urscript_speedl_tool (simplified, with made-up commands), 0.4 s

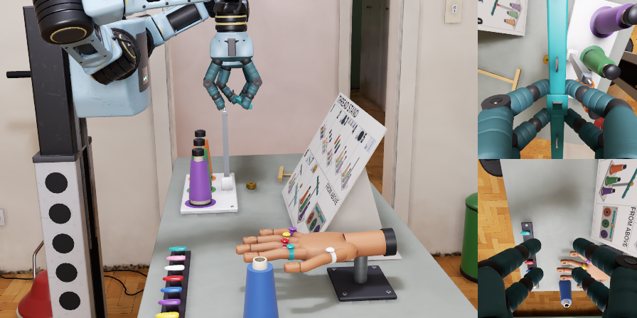R -17 201 1144, 0 100 0, 100 0 2, 32, tips 18 -24 131, 19 24 131, -19 24 131, -19 -24 131. L -11 258 1515, 1 100 0, -97 1 -23, 9, tips 19 13 130, 19 -13 131, -19 -13 131, -19 13 130. Base. Camera 510, -1 27 96, 100 3 0

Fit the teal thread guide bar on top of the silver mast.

right: speedl(in_tool([-0.001, -0.001, 0.000, 0.00, 0.00, 0.00]), a=5)
right: rq_move(182)
right: set_thumb([0.000, 0.000, 0.000])
right: set_index([0.000, 0.000, 0.000])
right: set_middle([0.000, 0.000, 0.000])
right: set_ring([0.000, 0.000, 0.000])
left: speedl(in_tool([0.021, 0.040, 0.016, 0.00, 0.02, 0.24]), a=5)
left: rq_move(255)
left: set_thumb([0.000, 0.000, 0.000])
left: set_index([0.000, 0.000, 0.000])
left: set_middle([0.000, 0.000, 0.000])
left: set_ring([0.000, 0.000, 0.000])
set_base([0.000, 0.000, 0.000])
